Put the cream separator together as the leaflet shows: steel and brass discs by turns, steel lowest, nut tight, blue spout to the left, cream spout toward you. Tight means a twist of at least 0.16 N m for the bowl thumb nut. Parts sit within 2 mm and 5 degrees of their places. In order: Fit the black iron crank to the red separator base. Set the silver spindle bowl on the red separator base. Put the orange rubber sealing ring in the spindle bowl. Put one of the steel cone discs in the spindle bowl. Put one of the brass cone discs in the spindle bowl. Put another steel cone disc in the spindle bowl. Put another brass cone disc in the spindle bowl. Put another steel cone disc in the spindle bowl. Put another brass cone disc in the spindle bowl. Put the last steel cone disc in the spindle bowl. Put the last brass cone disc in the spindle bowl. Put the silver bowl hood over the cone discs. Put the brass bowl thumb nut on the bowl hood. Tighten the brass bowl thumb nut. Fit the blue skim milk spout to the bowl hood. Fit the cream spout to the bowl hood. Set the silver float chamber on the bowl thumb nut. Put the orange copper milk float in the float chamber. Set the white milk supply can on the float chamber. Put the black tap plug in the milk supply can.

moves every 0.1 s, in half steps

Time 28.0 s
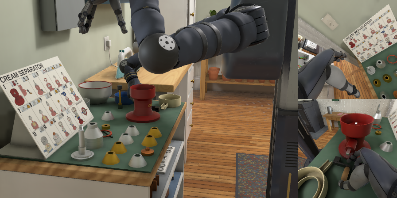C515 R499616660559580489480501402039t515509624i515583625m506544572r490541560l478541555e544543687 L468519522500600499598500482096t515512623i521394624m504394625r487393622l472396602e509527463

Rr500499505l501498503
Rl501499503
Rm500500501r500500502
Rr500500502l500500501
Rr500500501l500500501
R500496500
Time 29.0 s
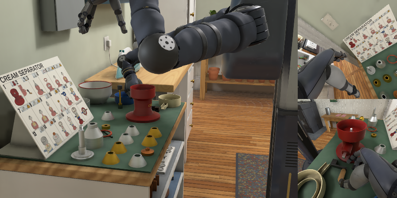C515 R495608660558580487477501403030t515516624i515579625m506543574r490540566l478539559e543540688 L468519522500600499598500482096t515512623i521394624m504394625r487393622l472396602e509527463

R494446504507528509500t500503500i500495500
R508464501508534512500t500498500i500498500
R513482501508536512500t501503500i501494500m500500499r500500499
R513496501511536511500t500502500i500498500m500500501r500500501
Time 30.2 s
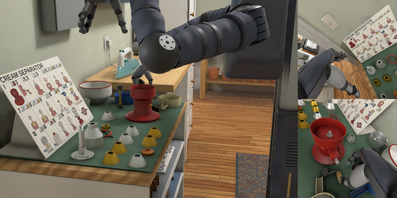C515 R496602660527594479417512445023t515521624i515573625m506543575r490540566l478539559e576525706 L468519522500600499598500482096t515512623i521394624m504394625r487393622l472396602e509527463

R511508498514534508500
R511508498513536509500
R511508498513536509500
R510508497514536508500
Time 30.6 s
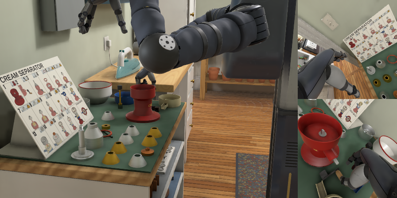C515 R498604660515598484404510473023t515521624i515573625m506543575r490540566l478539559e582523707 L468519522500600499598500482096t515512623i521394624m504394625r487393622l472396602e509527463

R510508497516536508500
R510510497516536508500
R508510497513536509500
R508510497513534509500
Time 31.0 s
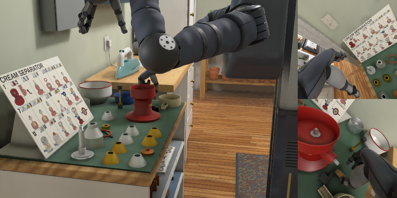C515 R499606660506600492400506500023t515521624i515573625m506543575r490540566l478539559e583525707 L468519522500600499598500482096t515512623i521394624m504394625r487393622l472396602e509527463

R508508497514532508500
R505506498510526506500
R504504500507518505500
R504502500505510504500
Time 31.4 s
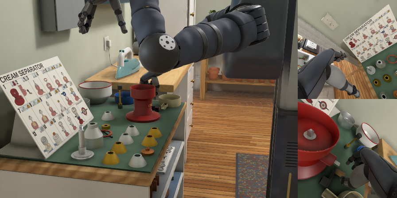C515 R499607660500600499402501519023t515521624i515573625m506543575r490540566l478539559e581528707 L468519522500600499598500482096t515512623i521394624m504394625r487393622l472396602e509527463

R503502499
hold
hold
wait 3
R504504501
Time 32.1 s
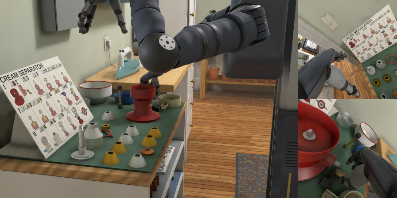C515 R499607659500600501402499521023t515521624i515573625m506543575r490540566l478539559e580528706 L468519522500600499598500482096t515512623i521394624m504394625r487393622l472396602e509527463

hold
hold
hold
R503514499
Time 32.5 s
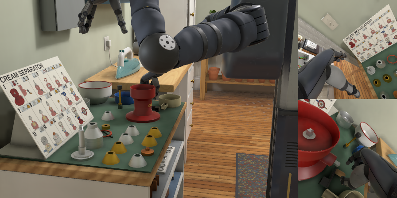C515 R499607660499600501402499521023t515521624i515573625m506543575r490540566l478539559e580528706 L468519522500600499598500482096t515512623i521394624m504394625r487393622l472396602e509527463

R503528499498500499500
R503542499
R502546501
R504540500e475514493
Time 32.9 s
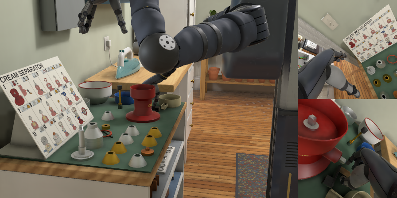C515 R500616659500600500402500521023t515521624i515573625m506543575r490540566l478539559e578531706 L468519522500600499598500482096t515512623i521394624m504394625r487393622l472396602e509527463

R503528499500500500500
R502514501
hold
hold
Rt500504500i500497500
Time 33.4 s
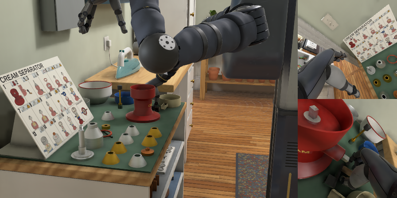C515 R500618659500600500402500521023t515521624i515573625m506543575r490540566l478539559e577532705 L468519522500600499598500482096t515512623i521394624m504394625r487393622l472396602e509527463

R503502499i500496500
Rt500504500
Rt500504500i500496500
Ri500496500
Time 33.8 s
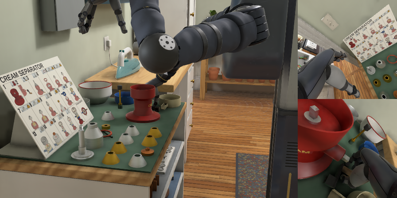C515 R500618659500600500402500521016t515525624i515570625m506543575r490540566l478539559e577532705 L468519522500600499598500482096t515512623i521394624m504394625r487393622l472396602e509527463

Rt500503500i500496500
Rt500503500i500496500
Rt500503500i500496500
Rt500503500i500496500
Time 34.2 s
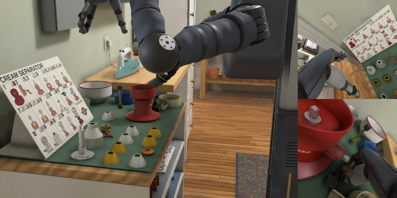C515 R500618659500600500402500521010t515529624i516565625m506543575r490540566l478539559e577532705 L468519522500600499598500482096t515512623i521394624m504394625r487393622l472396602e509527463

Rt500504500i500496500
Ri500496500
Rt500503500i500499500
Ri500497499r500500499
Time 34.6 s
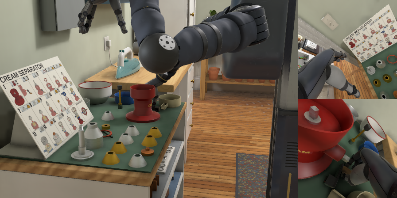C515 R500618659500600500402500521006t515532624i516563626m506543575r490540566l478539559e577532705 L468519522500600499598500482096t515512623i521394624m504394625r487393622l472396602e509527463

Rt501509497i502489496m500500498r500500498l501500498
Rt502516495i503482494m500500497r500500497
Rt501519493i503481493r500500497l501500497
Rm500500497r500500497
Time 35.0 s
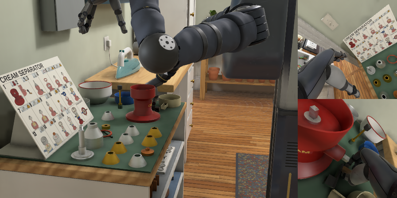C515 R500619659500600500402500521004t516533624i516560625m506544572r490540563l479539557e577532705 L468519522500600499598500482096t515512623i521394624m504394625r487393622l472396602e509527463

Rt501519493m500500497r500500497l501500497
Ri503482493m500500497r500500497
Rm500500497r500500497l500500498
Rm500500497r500500497l500500498
hold
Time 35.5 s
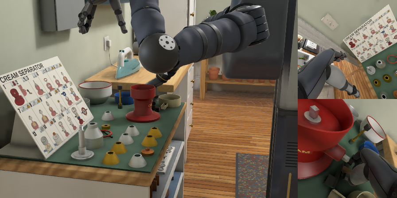C515 R500619659500600500402500521004t515533624i516560625m506544568r490540560l479539554e577532705 L468519522500600499598500482096t515512623i521394624m504394625r487393622l472396602e509527463

Rm500500497r500501498l500501498
R502500501
hold
Rm500501497r499501499l500501499
R502500501
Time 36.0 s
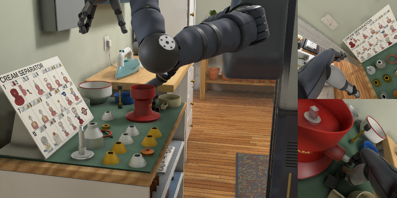C515 R500618659500600500402500521004t515533624i516560625m506544565r490541558l479540552e577532705 L468519522500600499598500482096t515512623i521394624m504394625r487393622l472396602e509527463

hold
Rr500501499l500501499
hold
R502496501
R500484504
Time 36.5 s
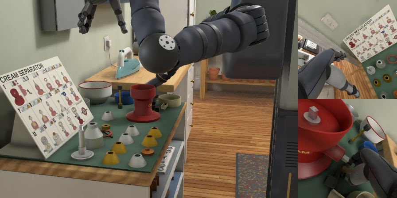C515 R499618659500600500402500521005t515533624i516560625m506545563r490542556l478542551e577532705 L468519522500600499598500482096t515512623i521394624m504394625r487393622l472396602e509527463

R506468507
R514450508
R519448505
R518460505
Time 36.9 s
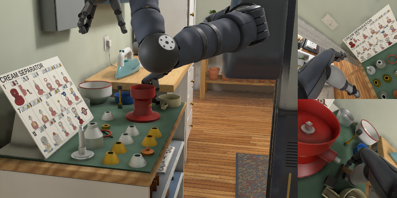C515 R501610661500600500402500521005t515533624i516560625m506545563r490542556l478542551e582528707 L468519522500600499598500482096t515512623i521394624m504394625r487393622l472396602e509527463

R512480502
R506494502
R502500501
hold
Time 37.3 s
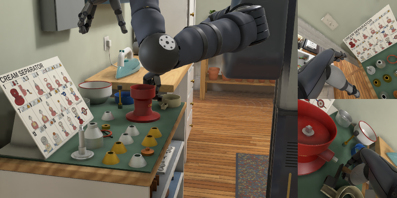C515 R502606661500600500402500521005t515533624i516560625m506545563r490542556l478542551e584526707 L468519522500600499598500482096t515512623i521394624m504394625r487393622l472396602e509527463

hold
R503490497
R504474491500502500500
R505452482500504500500
